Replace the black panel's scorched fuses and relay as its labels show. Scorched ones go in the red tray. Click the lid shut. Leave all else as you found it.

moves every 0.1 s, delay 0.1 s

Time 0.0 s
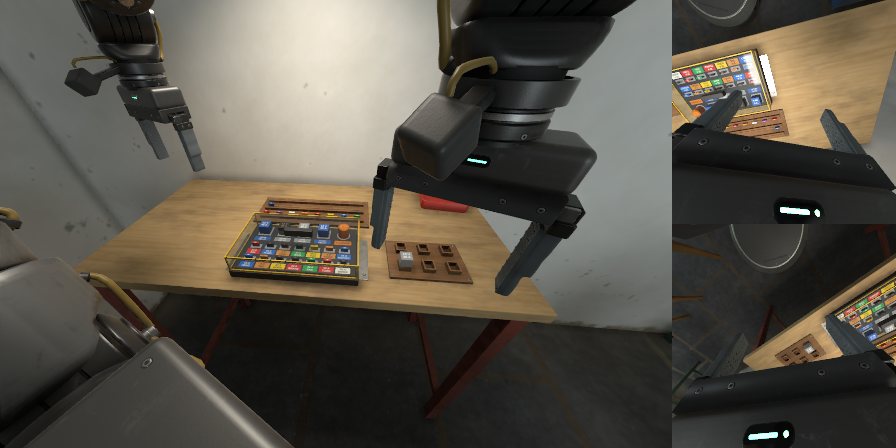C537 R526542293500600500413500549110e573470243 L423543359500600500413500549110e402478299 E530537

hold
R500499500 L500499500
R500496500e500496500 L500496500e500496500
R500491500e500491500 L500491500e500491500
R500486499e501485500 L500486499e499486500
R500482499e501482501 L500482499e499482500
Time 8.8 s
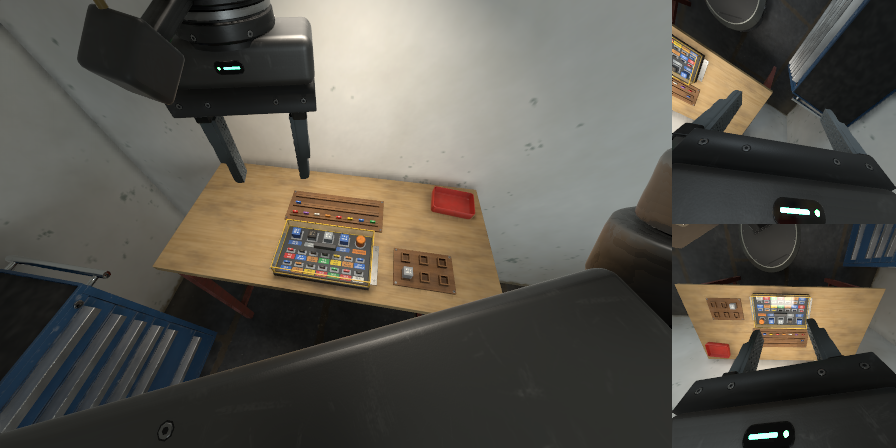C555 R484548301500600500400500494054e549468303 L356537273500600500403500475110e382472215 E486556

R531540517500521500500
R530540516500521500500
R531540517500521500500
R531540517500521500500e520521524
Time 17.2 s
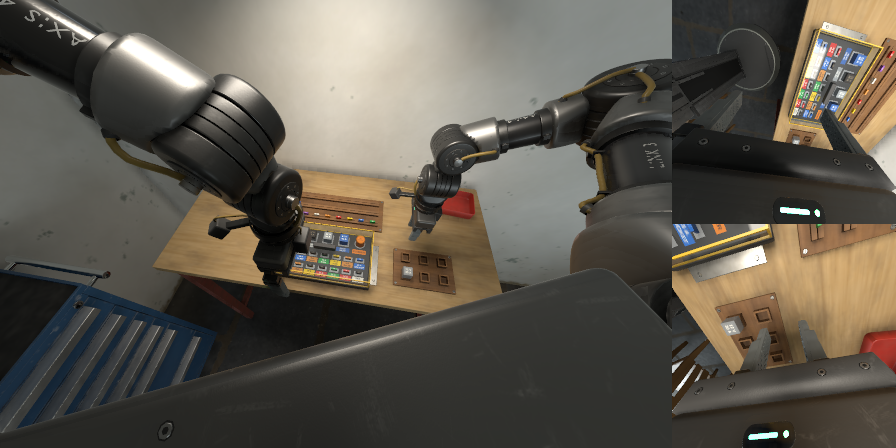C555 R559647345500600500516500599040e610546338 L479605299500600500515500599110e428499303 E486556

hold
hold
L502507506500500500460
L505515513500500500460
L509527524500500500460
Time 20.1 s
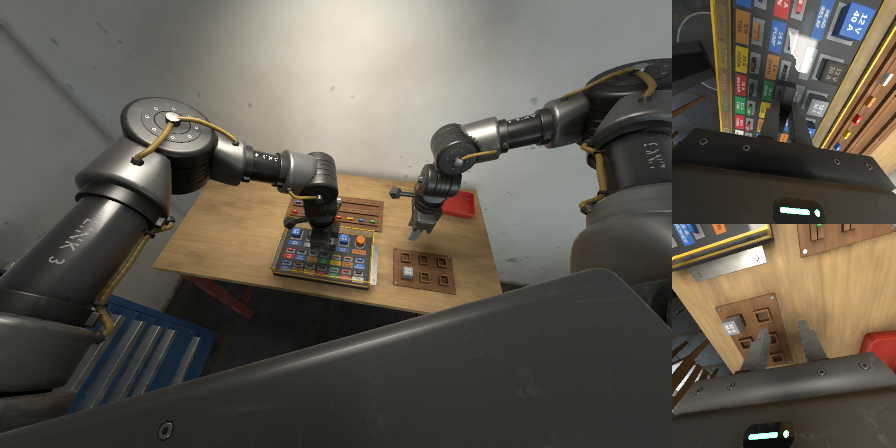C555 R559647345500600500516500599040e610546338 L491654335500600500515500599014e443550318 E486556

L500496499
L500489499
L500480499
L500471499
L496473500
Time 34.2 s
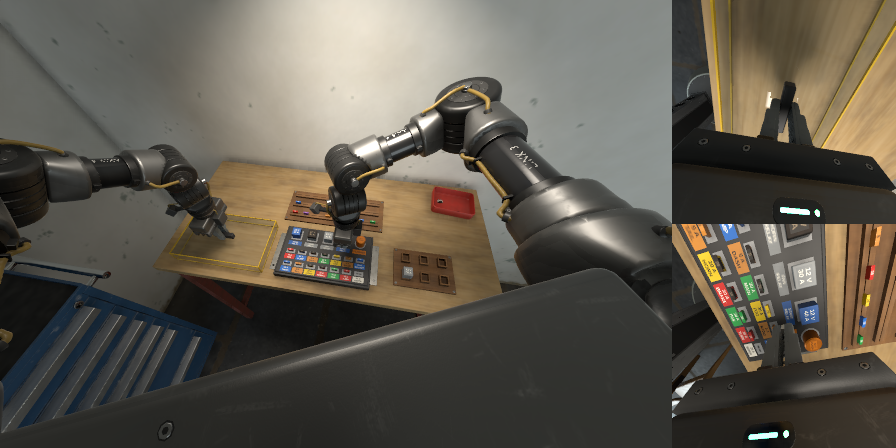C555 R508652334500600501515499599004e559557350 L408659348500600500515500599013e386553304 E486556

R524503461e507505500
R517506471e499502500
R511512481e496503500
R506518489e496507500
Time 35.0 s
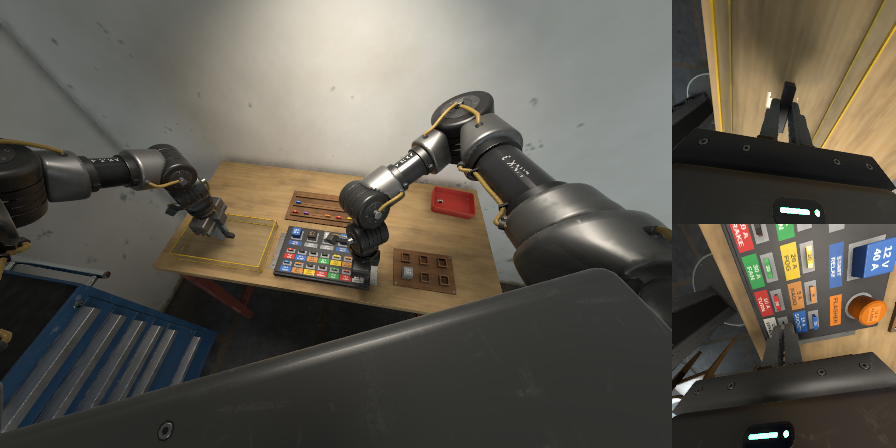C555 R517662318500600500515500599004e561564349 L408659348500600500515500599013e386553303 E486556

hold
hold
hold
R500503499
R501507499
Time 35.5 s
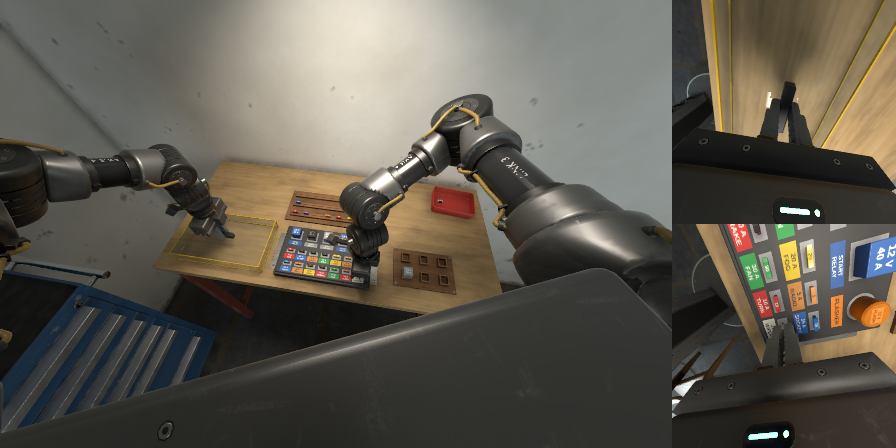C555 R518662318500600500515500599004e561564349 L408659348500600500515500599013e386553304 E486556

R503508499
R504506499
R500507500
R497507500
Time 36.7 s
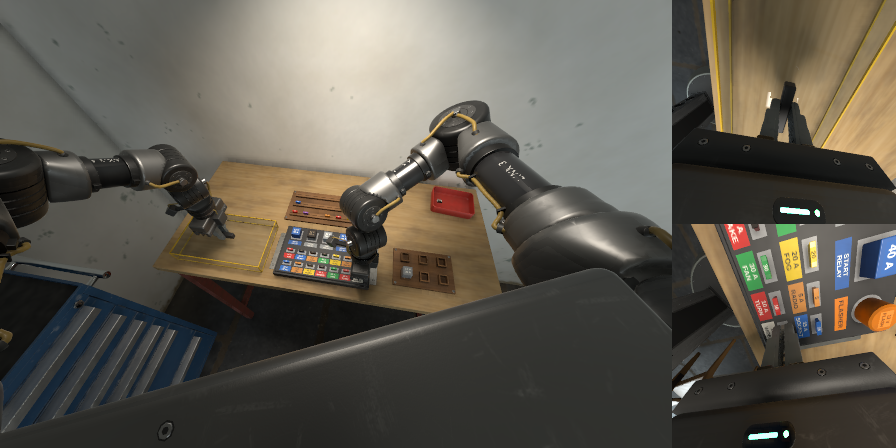C555 R517664318500600500515500599004e561567350 L408659349500600500515500599013e386553304 E486556

R500498499
hold
hold
hold
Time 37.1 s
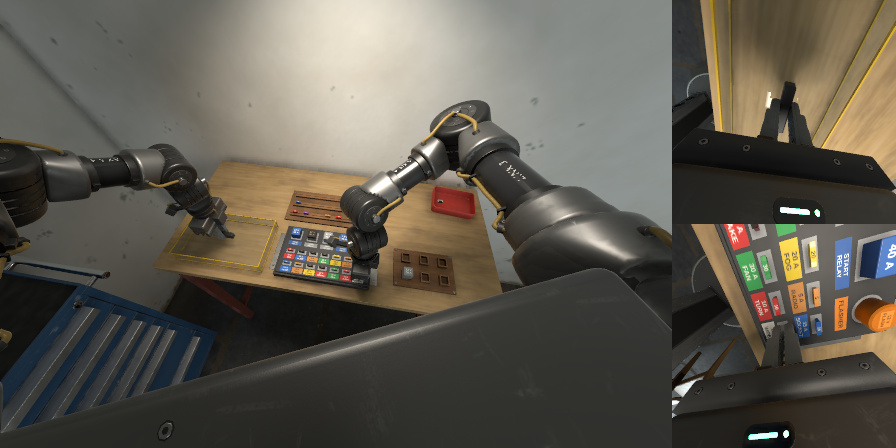C555 R517664317500600500515500599004e561567349 L408659348500600500515500599013e386552303 E486556

hold
R500497500500500500516
hold
hold
R501499499
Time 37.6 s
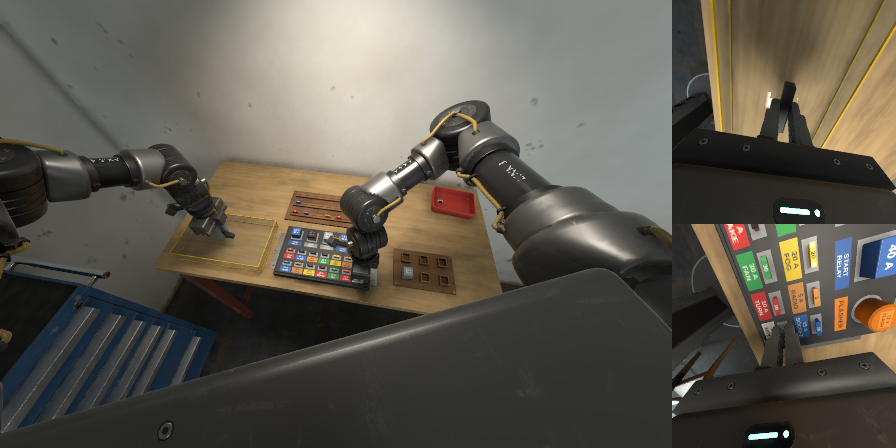C555 R517664317500600500515500599013e561566349 L408659348500600500515500599013e386553303 E486556

hold
hold
R500496500
R498489500
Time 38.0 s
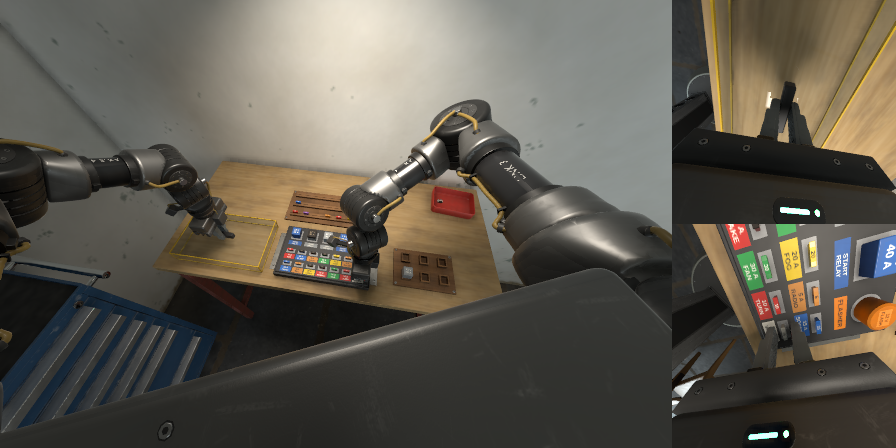C555 R518664318500600500515500599020e562566349 L408659348500600500515500599013e386553304 E486556

R493485500
R485487501
R473492503
R461496507
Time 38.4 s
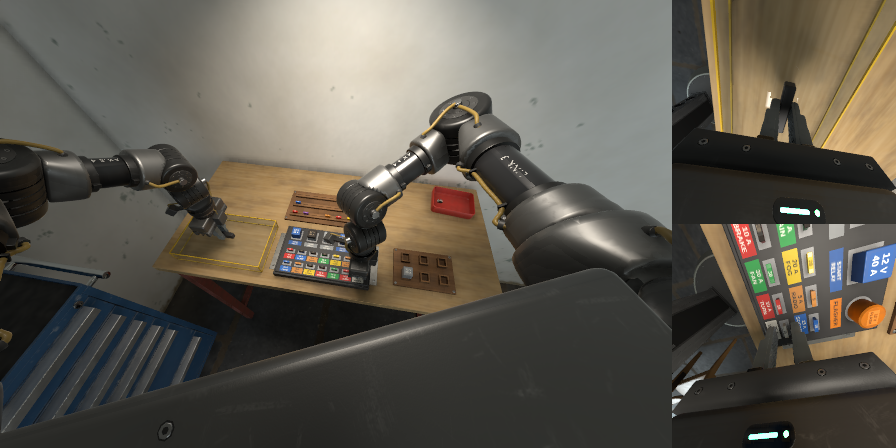C555 R515659318500600500515500599020e559563350 L408659348500600500515500599013e386553304 E486556

R453499508
R452500507
R459502505e464499493
R471506504
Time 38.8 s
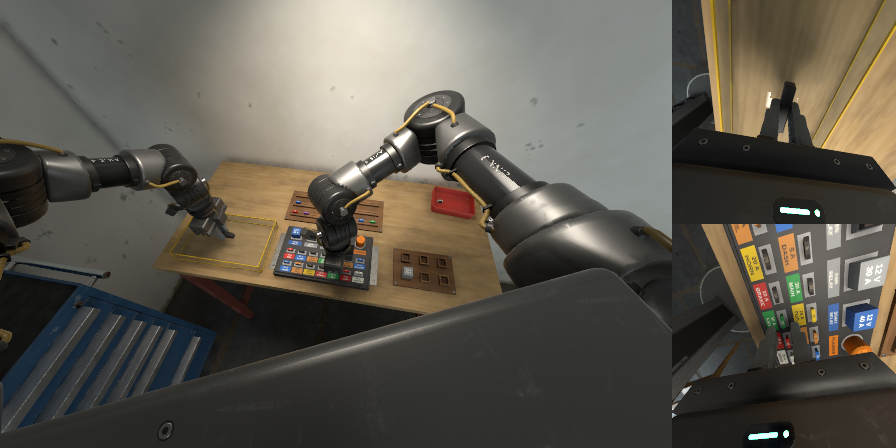C555 R498659321500600500515500599020e545562348 L408659348500600500515500599013e386553303 E486556

R482511503
R493515501
R498513500
R500508500
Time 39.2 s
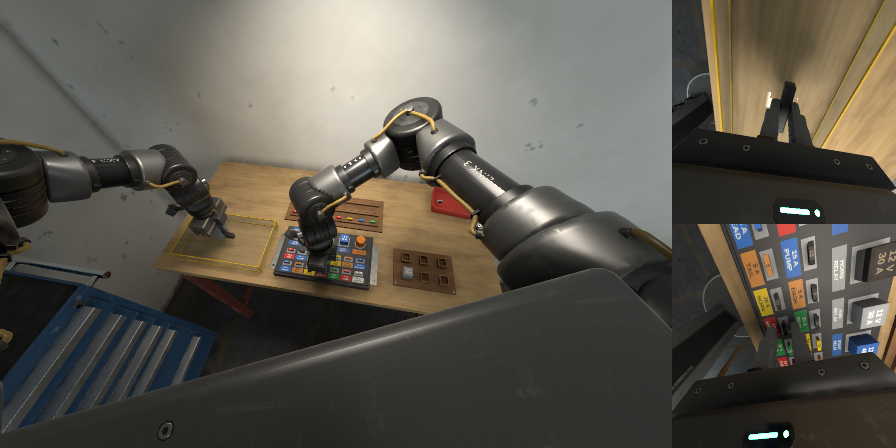C555 R490662322500600500515500599020e537564346 L408659348500600500515500599013e386553304 E486556

R500502500
hold
hold
hold
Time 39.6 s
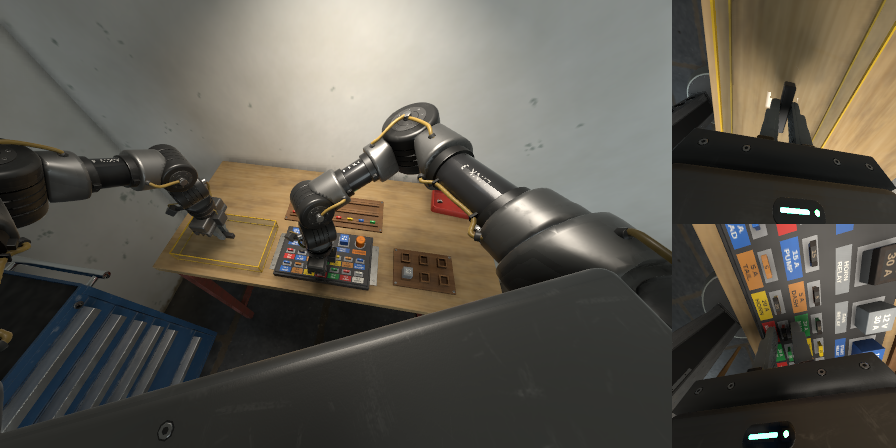C555 R490664322500600500515500599020e537566346 L408659348500600500515500599013e386553304 E486556

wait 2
R500500501500500500480
hold
R501500500
hold
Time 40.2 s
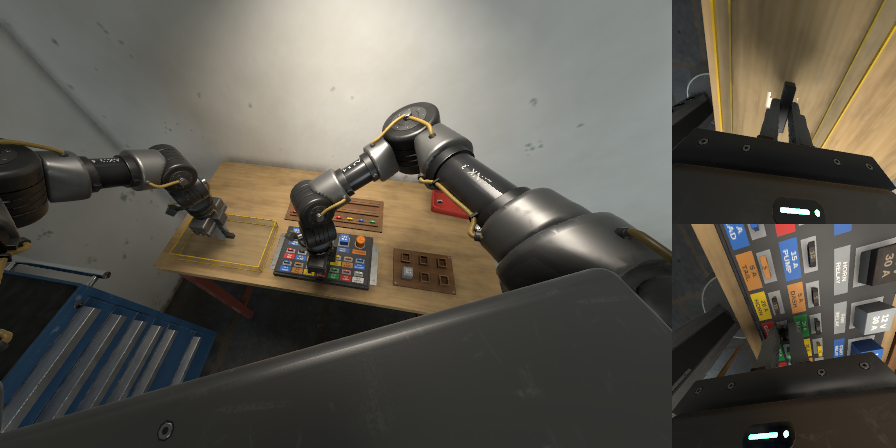C555 R490664322500600500515500599007e537566346 L408659348500600500515500599013e386553304 E486556

R501499499
R501493499
R501485499
R501474500
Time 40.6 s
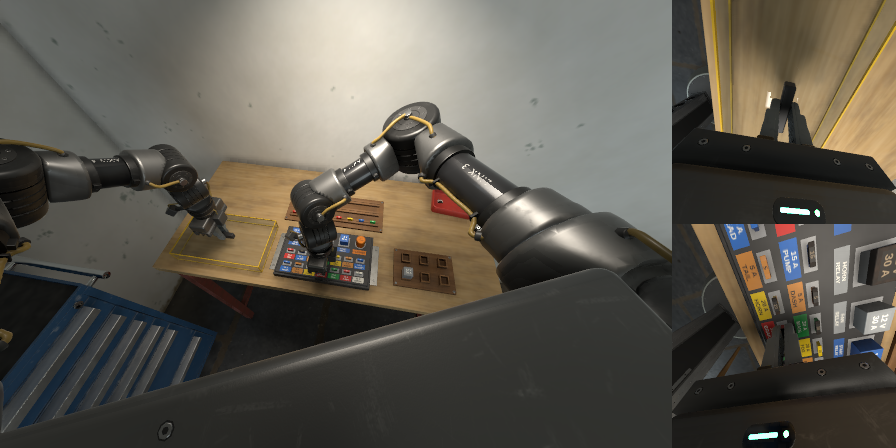C555 R490664322500600500515500599004e538566345 L408659348500600500515500599013e386553303 E486556

R503468501
R509475504
R517485509
R530493518500500499500
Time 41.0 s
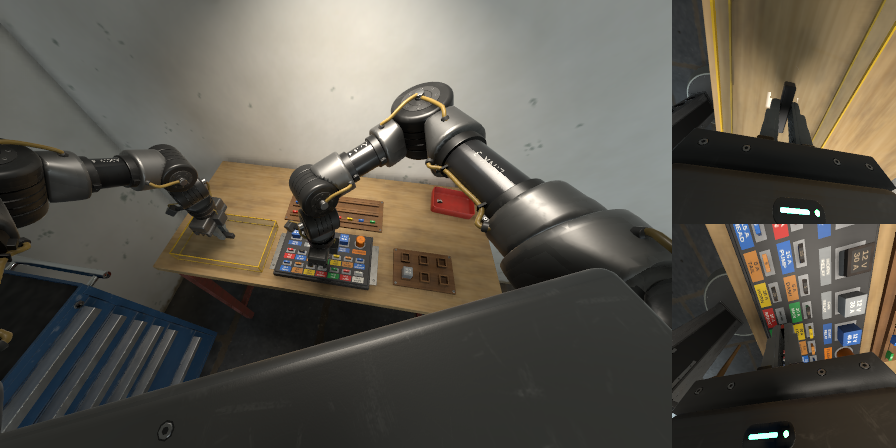C555 R493653324500600500515500599004e542557348 L408659348500600500515500599013e386553304 E486556

R542497526501500499500
R549500530
R552500531502500500500
R552500529e554493500
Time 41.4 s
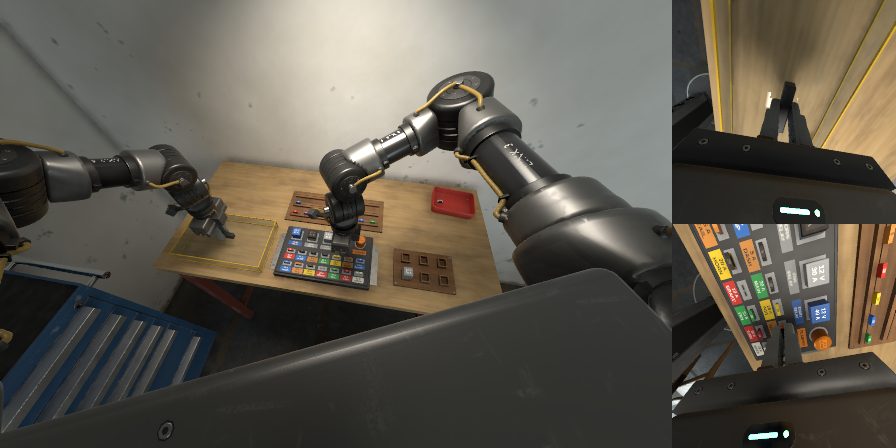C555 R510652335500600501515499599004e560555350 L408659348500600500515500599013e386553303 E486556

R552500530502500499500e553490498
R551500531502500499500
R551500531
R552499531502500499500
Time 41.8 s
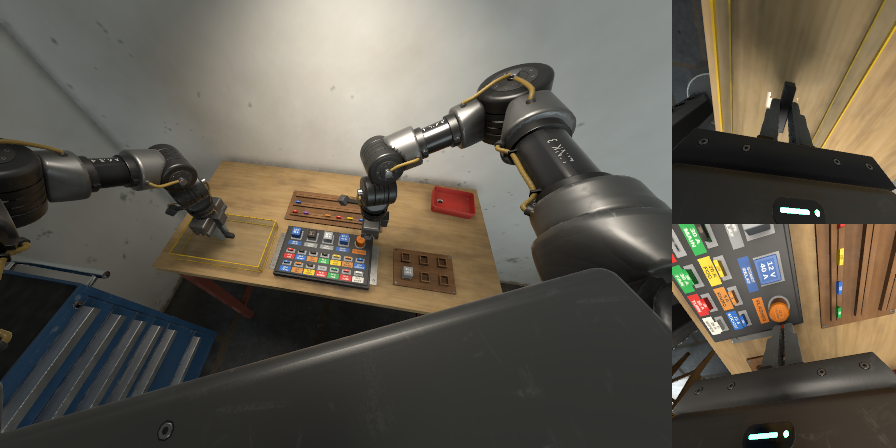C555 R528652345501600503515496599004e576552350 L408659348500600500515500599013e386553304 E486556

R552499531
R552500531502500499500
R552500531e540495486
R552500530502500499500e536494485
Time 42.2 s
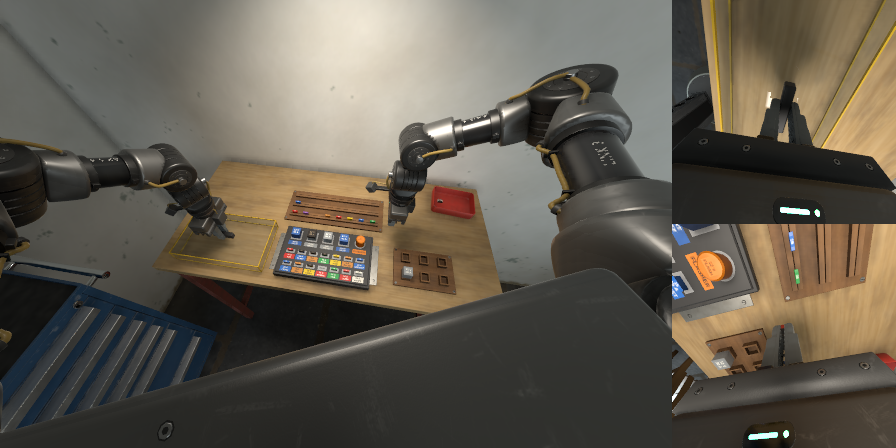C555 R548652358502600505515494599004e595550345 L408659348500600500515500599013e386552303 E486556

R551499531e533494485
R552499531502500499500e530498485
R551500531e524498487
R552500531502500499500e521499488
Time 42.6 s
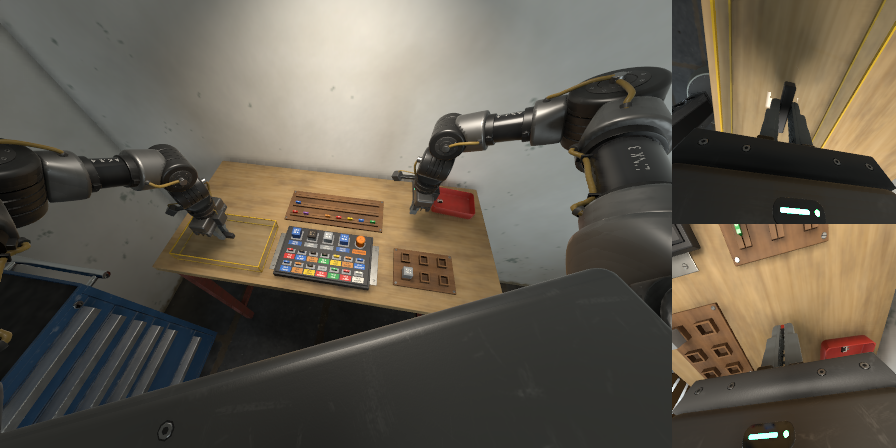C555 R568652370503600507515493599004e608549339 L408659348500600500515500599013e386553304 E486556

R551500531503500499500e520506488
R551502530
R551505529
R549507530
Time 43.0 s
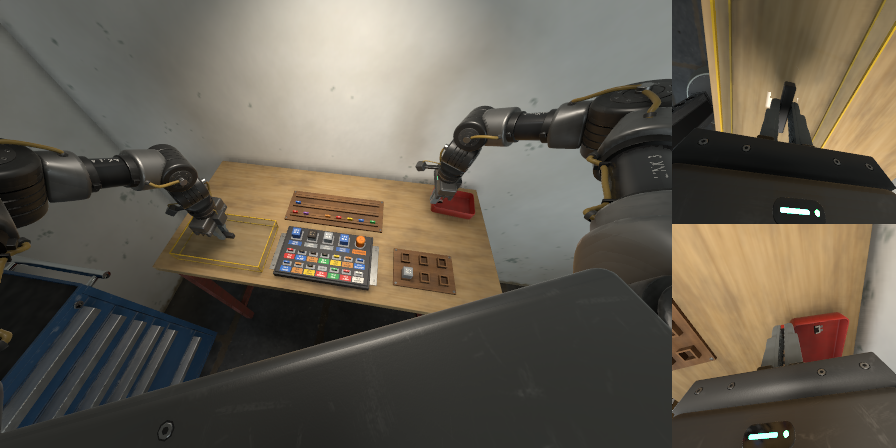C555 R588653382503600509515490598004e616551334 L408659348500600500515500599013e386553304 E486556

R547509529
R539510523
R528508517
R514504508
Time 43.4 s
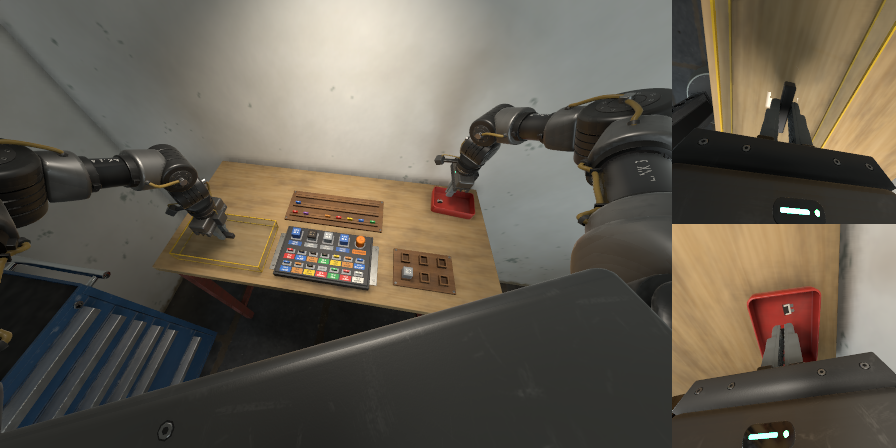C555 R605656393503600509515490598004e615554335 L408659348500600500515500599013e386553303 E486556

hold
hold
hold
hold
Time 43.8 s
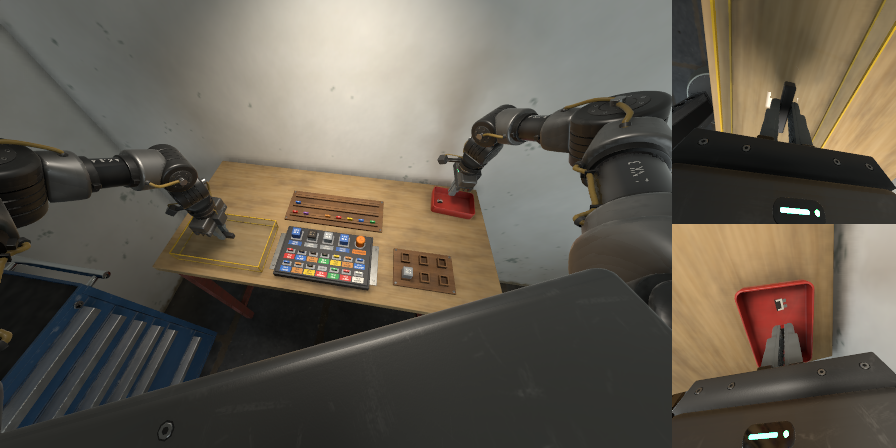C555 R607657394504599510515490598004e614555335 L408659348500600500515500599013e386553304 E486556

R500506500
R500513500
R499520499
R499522500
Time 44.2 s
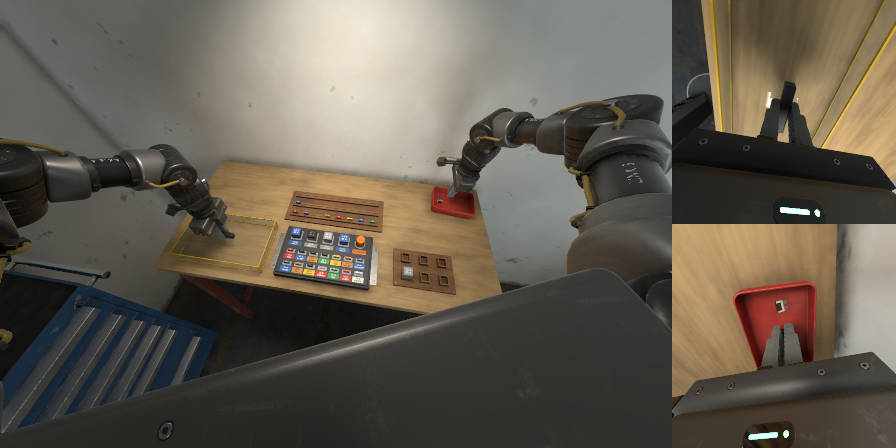C555 R607660394504599510515490598004e613557336 L408659348500600500515500599013e386553304 E486556

R499522500
R500518500500501500516
R500510500
R500504499
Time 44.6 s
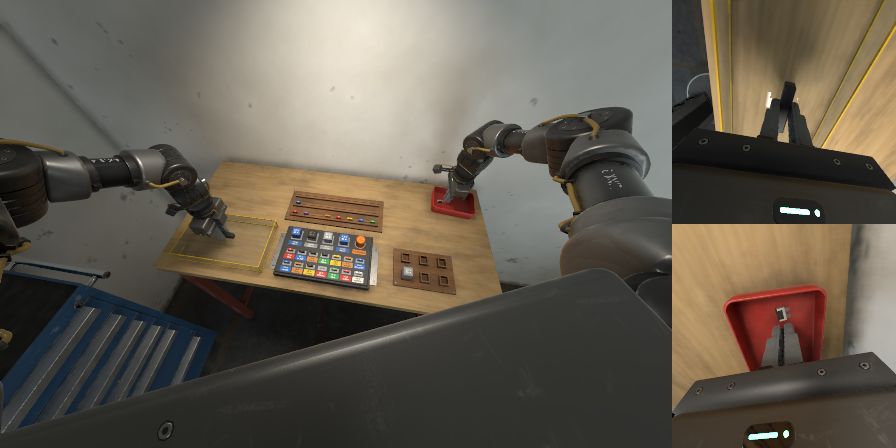C555 R607668394504599509515490598011e610562337 L408659348500600500515500599013e386553303 E486556

hold
R500497499
R500489500
R499479500
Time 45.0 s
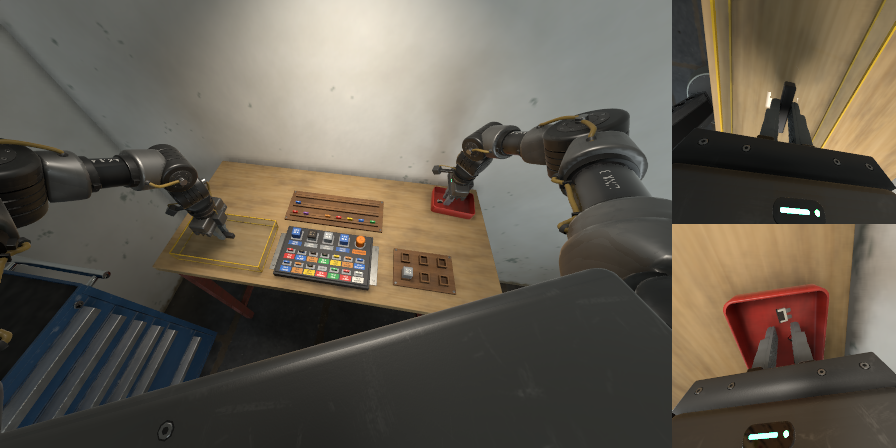C555 R607667394504599510516490598020e610562337 L408659348500600500515500599013e386553304 E486556

R494469498
R486466496
R473473494
R460486491499499501500
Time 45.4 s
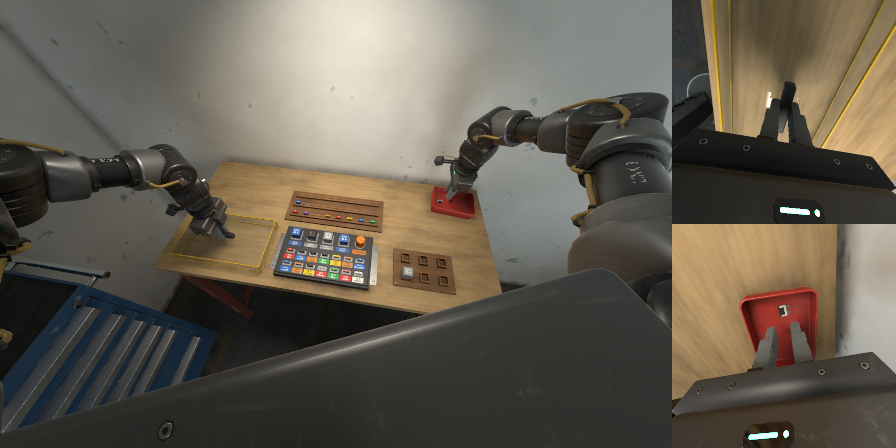C555 R603657393504599510516490598020e613556336 L408659348500600500515500599013e386553304 E486556

R449495489498499501500
R443498489497500501500
R440500488
R439500486498500501500
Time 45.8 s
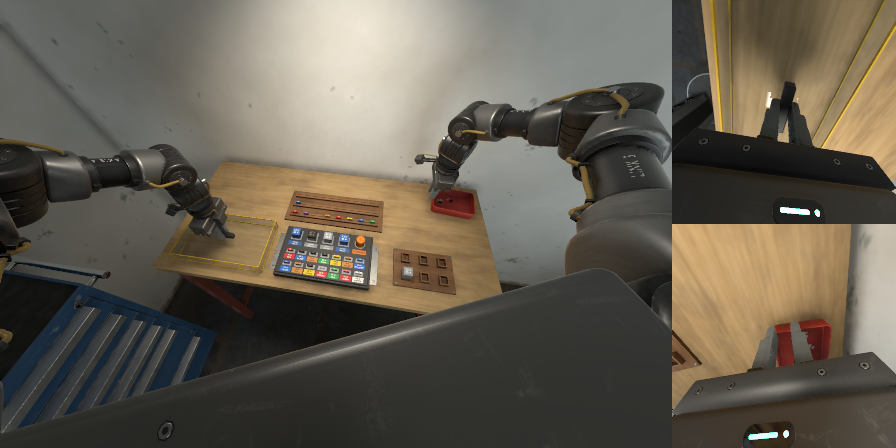C555 R584654389503600507515492599020e610553338 L408659348500600500515500599013e386553303 E486556

R441500486e471499515
R440499487498500501500
R440500488
R440500488498500501500
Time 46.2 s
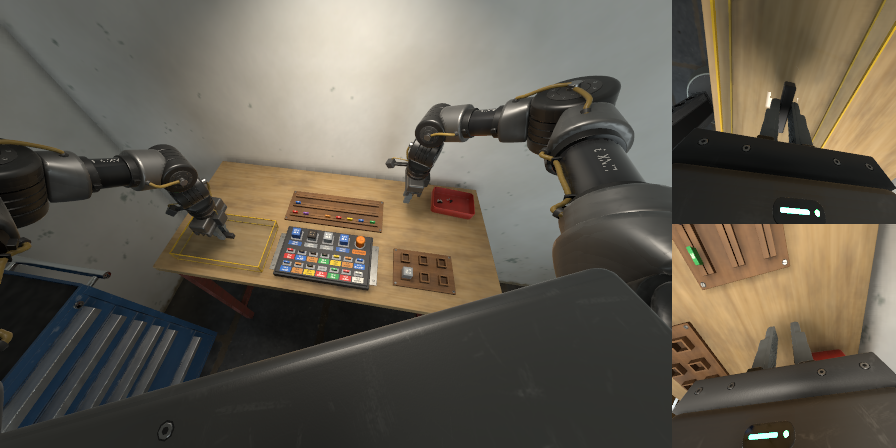C555 R557655384502600505516494599020e595554345 L408659348500600500515500599013e386553304 E486556

R440500487
R441499487498500501500
R441500486
R441500487498500501500
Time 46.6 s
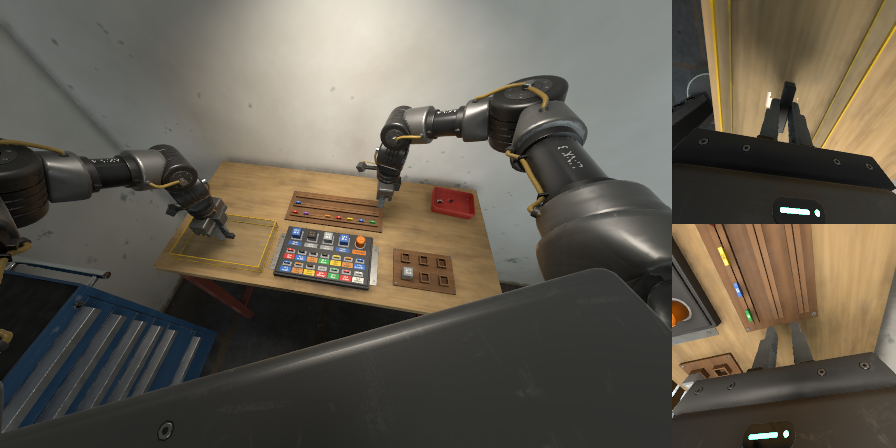C555 R534655379501600503515497599020e579556349 L408659348500600500515500599013e386553304 E486556

R440500487498500501500
R442500488
R450500490499500500500
R460503491499500500500
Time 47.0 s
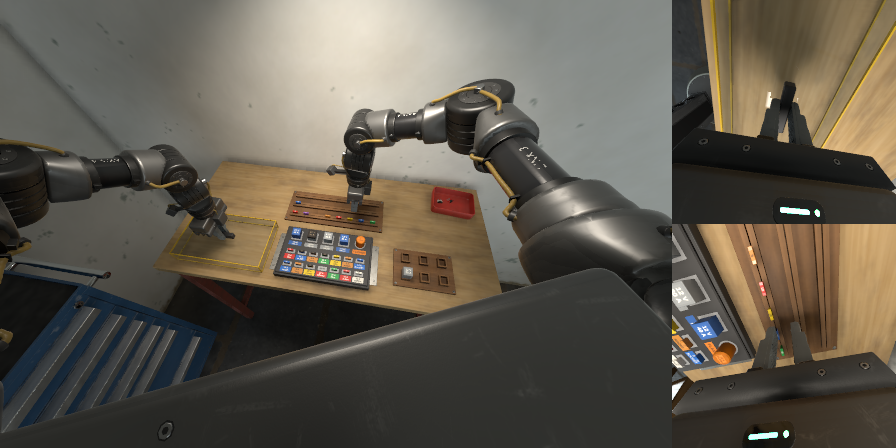C555 R514655374500600501515499599020e565558350 L408659348500600500515500599013e386553303 E486556

R471508493
R482515496
R491520498500500501500
R497524499
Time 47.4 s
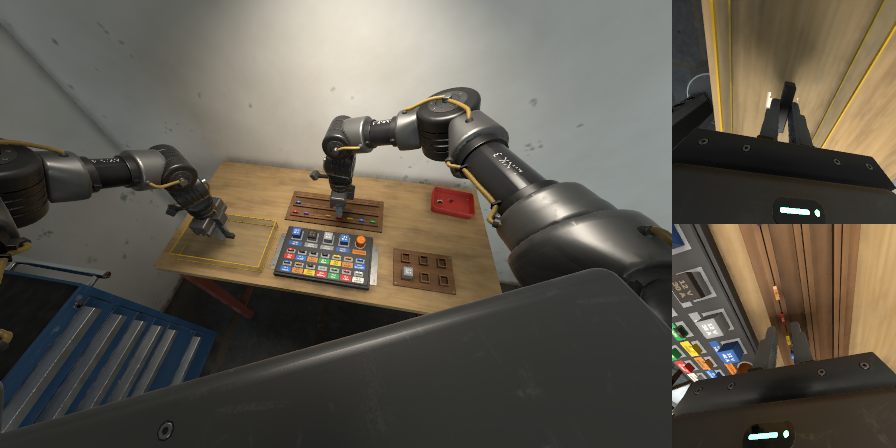C555 R503659372500600500515500599020e553561349 L408659348500600500515500599013e386553304 E486556

R500523500
R500520500
R500512500
hold
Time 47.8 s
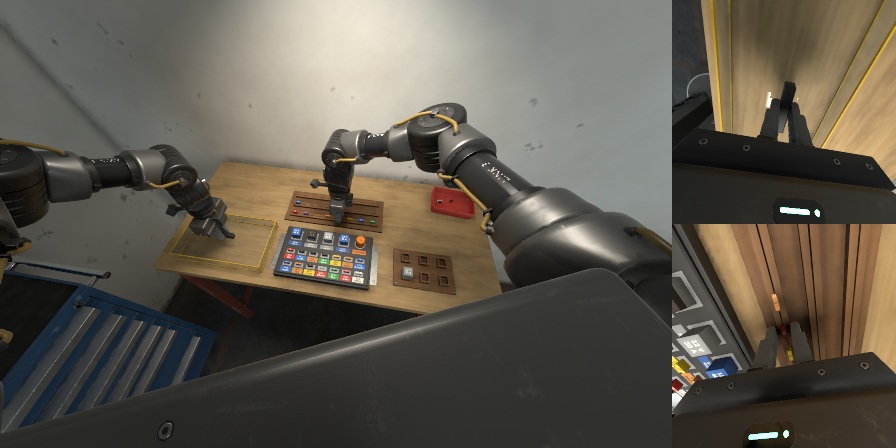C555 R502668372500600500515500599020e550568348 L408659348500600500515500599013e386553303 E486556

hold
hold
hold
R500500499500500500480
hold
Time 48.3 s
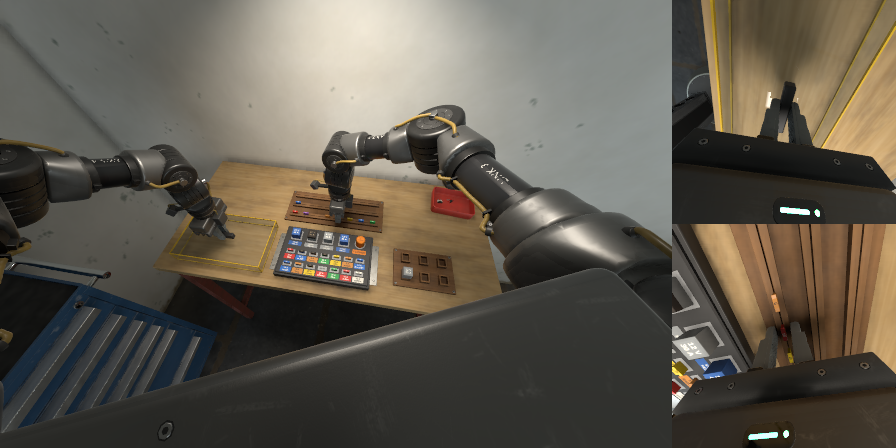C555 R503668372500600500515500599020e550568348 L408659348500600500515500599013e386553304 E486556

hold
R500499500
R500498500
R500492500
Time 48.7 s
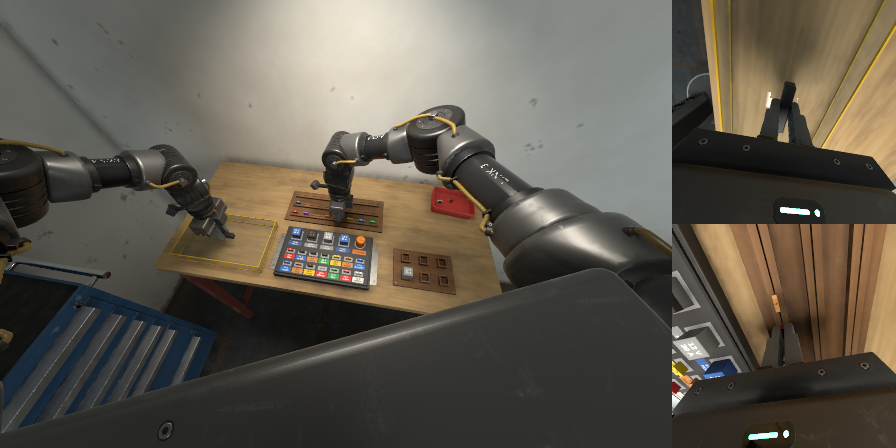C555 R503668372500600500515500599004e550568348 L408659348500600500515500599013e386553304 E486556

R500484499
R500474499
R500468498
R499469493
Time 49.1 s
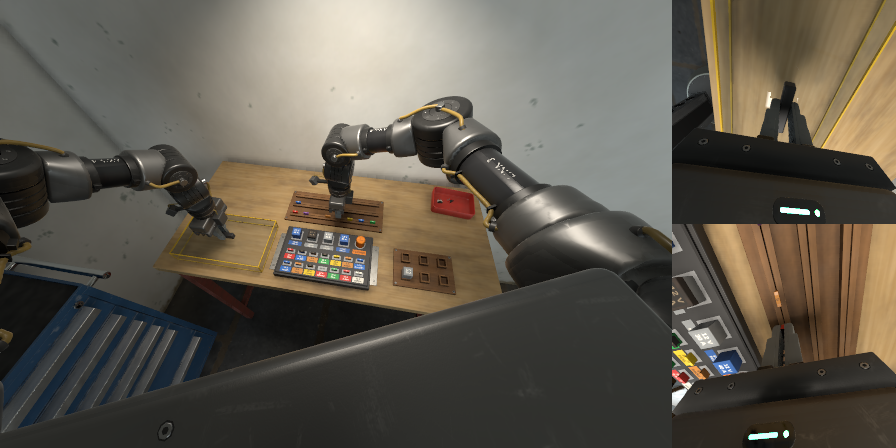C555 R502661372500600500515500599004e551564349 L408659348500600500515500599013e386553303 E486556

R497475485
R493486471
R489493460
R487499450e494501500
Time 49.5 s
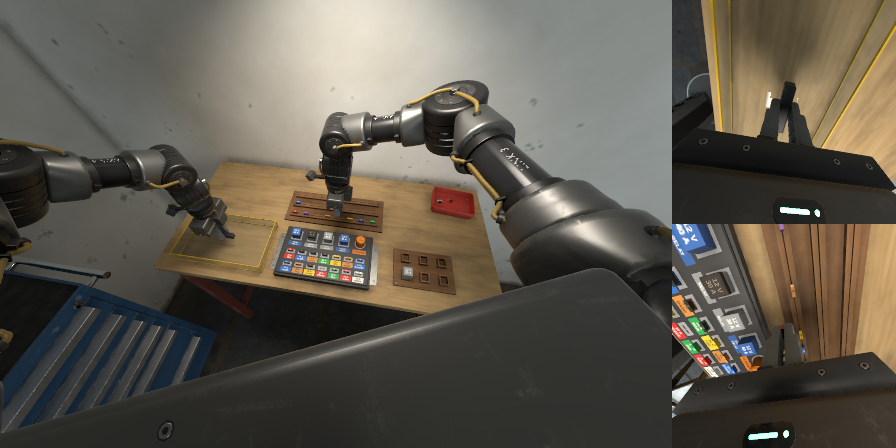C555 R500653364500600500515500599004e554558350 L408659348500600500515500599013e386553303 E486556

R486500447
R486500446e485497499
R486500446e480494498
R486500447
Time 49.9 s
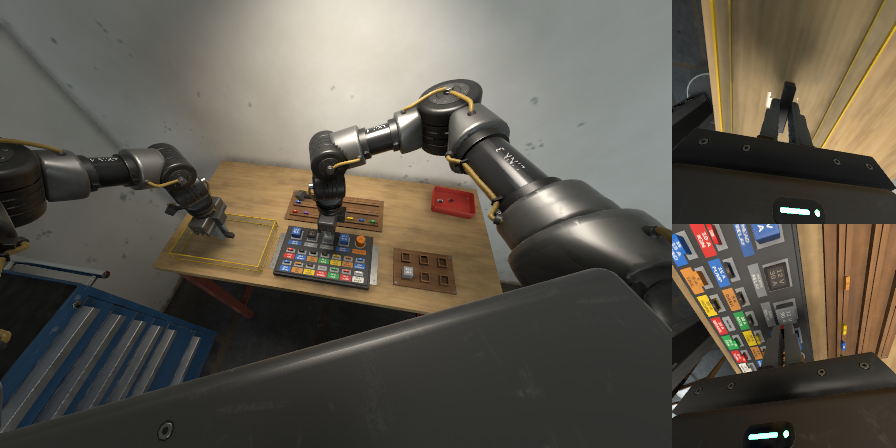C555 R495651344500600501515499599004e551557350 L408658348500600500515500599013e386552303 E486556

R486500449
R489503458
R493506470e481504495
R496513482e485501496
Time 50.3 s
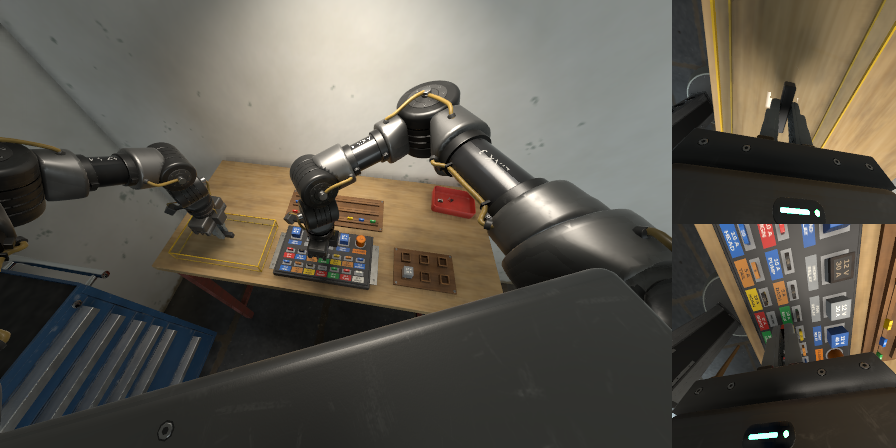C555 R490652326500600500515500599004e542558348 L408658348500600500515500599013e386552304 E486556

R498518490e488505496
R500521496e494511497
R500518499
R500511500
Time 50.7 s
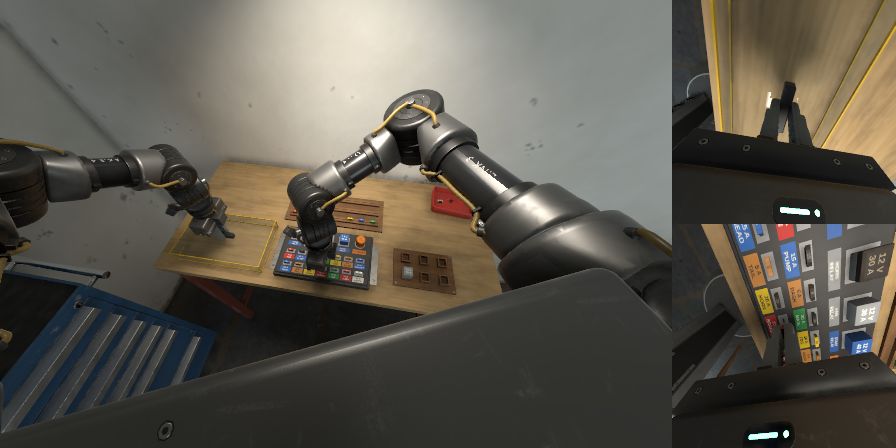C555 R490660322500600500515500599004e537561346 L408659348500600500515500599013e386553304 E486556

hold
hold
hold
hold
R501504500
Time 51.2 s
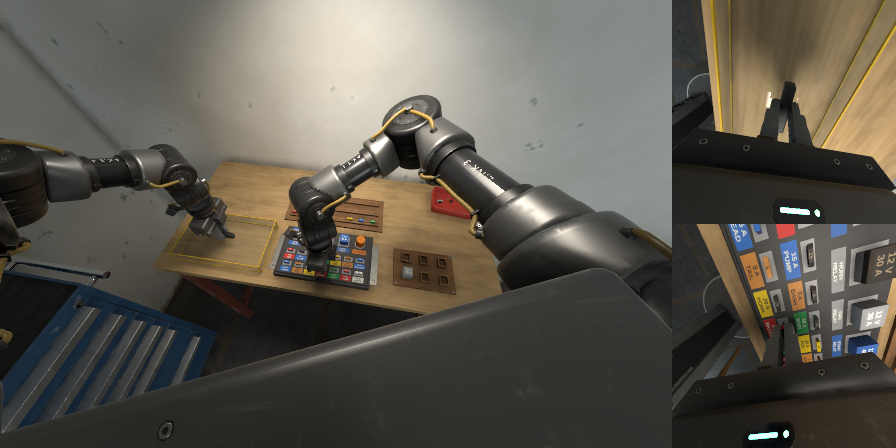C555 R489662322500600500515500599004e537563346 L408659348500600500515500599013e386553304 E486556

R501507500
R503508499
R504506499
R500507500
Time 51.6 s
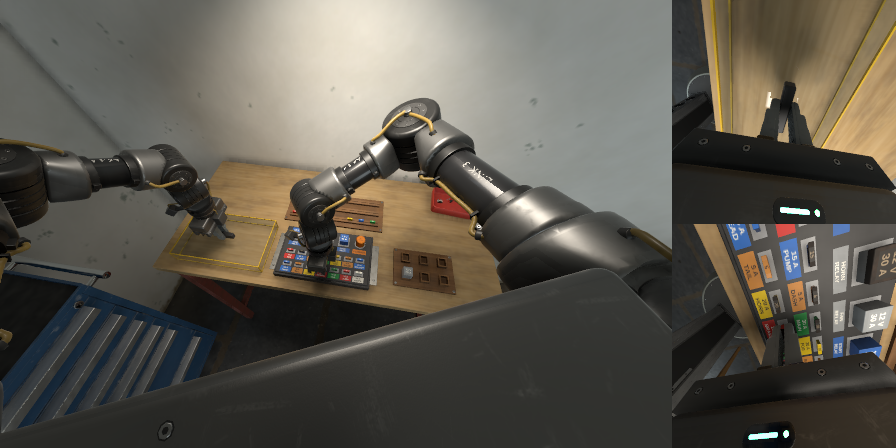C555 R490663322499600500515500599004e537564346 L408659348500600500515500599013e386553304 E486556

R496507500
R499508500
R503509499
R501511499
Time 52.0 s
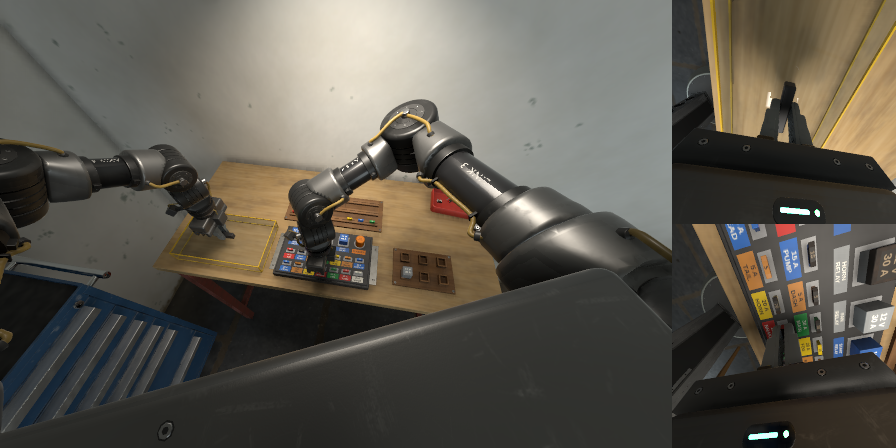C555 R489664323499600500515500599004e537565346 L408659349500600500515500599013e386553304 E486556

R499512500
hold
R500508500
R500503500
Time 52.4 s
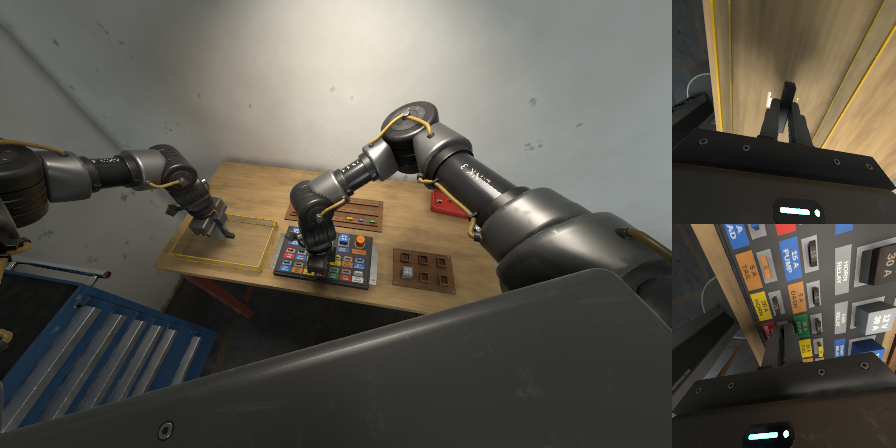C555 R489665323500600500515500599004e536565346 L407659349500600500515500599013e385553304 E486556

R500499500
R500497500
hold
hold
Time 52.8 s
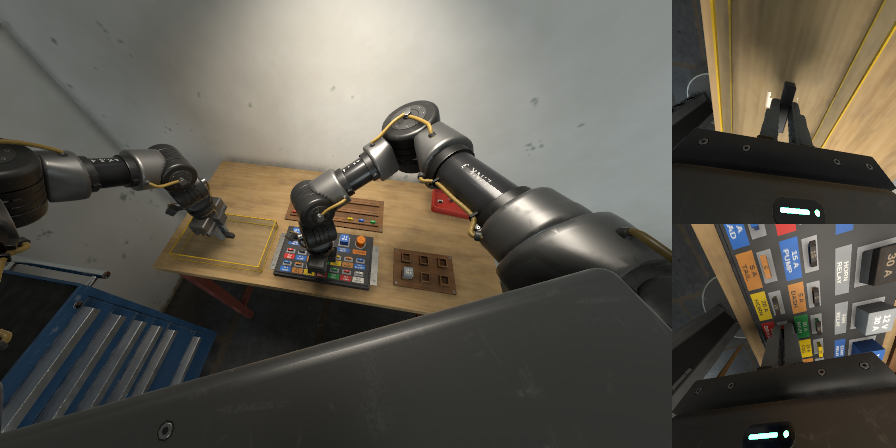C555 R490664322500600500515501599004e537565345 L408659348500600500515500599013e386553303 E486556

hold
hold
R500497500500500500516
hold
hold
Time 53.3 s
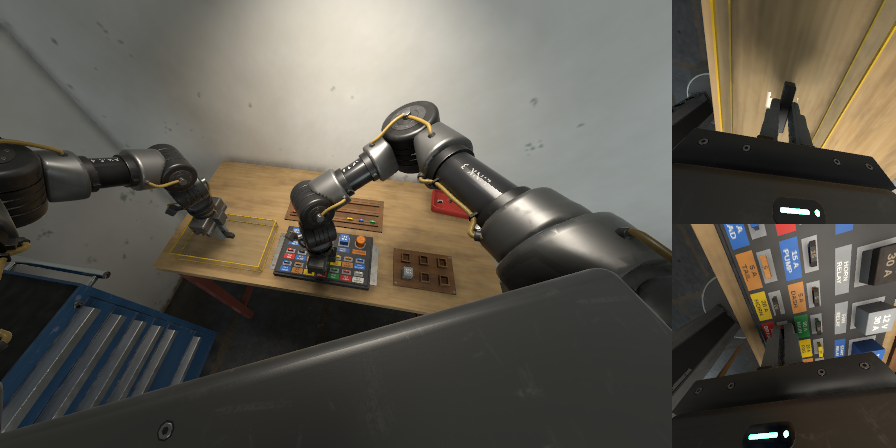C555 R490665322500600500515500599004e537565345 L408659348500600500515500599013e386553303 E486556

hold
hold
R501501499
R501497500
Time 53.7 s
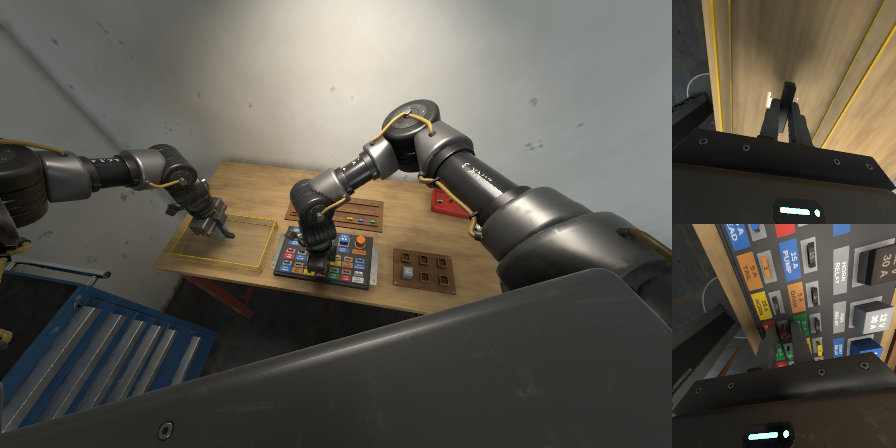C555 R489664322500600500515500599020e537565346 L408659348500600500515500599013e386553304 E486556

R501489501
R501484507
R503486516
R505494523
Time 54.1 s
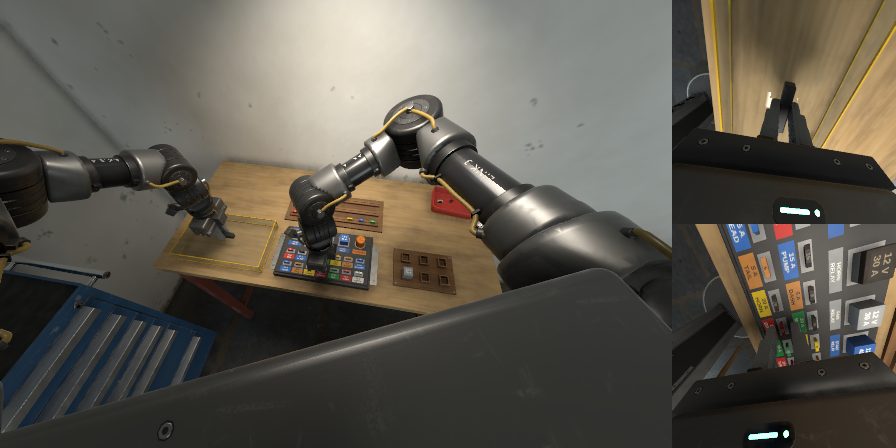C555 R490660324500600500515500599020e539561347 L408659348500600500515500599013e386553304 E486556

R505503525
R504510520
R502515511
R501514503
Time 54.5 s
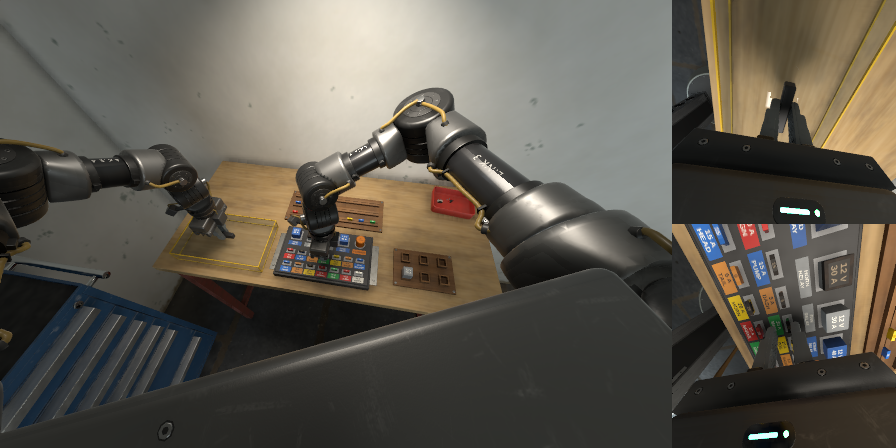C555 R491661332500600500516500599020e542561347 L408659348500600500515500599013e386553303 E486556

R500508499
hold
hold
R500500500
